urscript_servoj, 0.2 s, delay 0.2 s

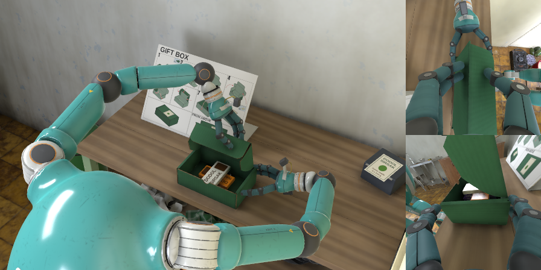R joints 73 50 -45 53 142 -88 0, 556 -148 831, -23 94 -26, 97 19 -18, 123, tips 0 -70 145, 12 70 147, -12 72 146. L joints 118 39 -79 66 128 -69 47, 574 -70 956, -15 -58 -80, -99 4 15, 36, tips 0 28 145, 12 -24 146, -12 -25 147. Torso joints 396. Base. Camera -531 -625 2032, 65 39 -65, 52 -86 0
servoj([1.2655, 0.8719, -0.7768, 0.9232, 2.4815, -1.5362, 0.0060]) # right
rq_move(6) # right
set_thumb([0.000, -0.070, 0.145]) # right
set_index([0.012, 0.070, 0.147]) # right
set_middle([-0.012, 0.072, 0.146]) # right
servoj([2.0534, 0.6877, -1.3846, 1.1479, 2.2373, -1.2007, 0.8184]) # left
rq_move(183) # left
set_thumb([0.000, 0.028, 0.145]) # left
set_index([0.012, -0.024, 0.146]) # left
set_middle([-0.012, -0.025, 0.147]) # left
set_torso([0.396])
set_base([0.000, 0.000, 0.0000])

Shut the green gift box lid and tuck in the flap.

servoj([1.2650, 0.8736, -0.7778, 0.9286, 2.4813, -1.5358, 0.0106]) # right
rq_move(15) # right
set_thumb([0.000, -0.071, 0.145]) # right
set_index([0.012, 0.068, 0.147]) # right
set_middle([-0.012, 0.063, 0.149]) # right
servoj([2.0521, 0.7397, -1.4066, 1.2795, 2.1680, -1.0923, 0.8730]) # left
rq_move(184) # left
set_thumb([0.000, 0.027, 0.145]) # left
set_index([0.012, -0.025, 0.146]) # left
set_middle([-0.012, -0.025, 0.146]) # left
set_base([0.000, 0.000, -0.0001])
